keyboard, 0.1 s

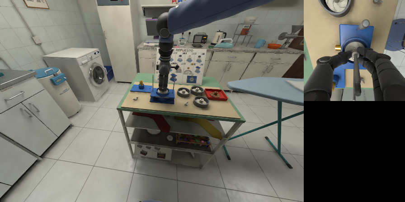R 76 365 600, 0 100 -1, -15 -1 -99, 10, tips 0 -17 176, 15 15 178, -15 15 178. Base. Camera 464, 0 63 78, 100 0 0

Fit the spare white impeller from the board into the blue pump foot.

> f2 x10
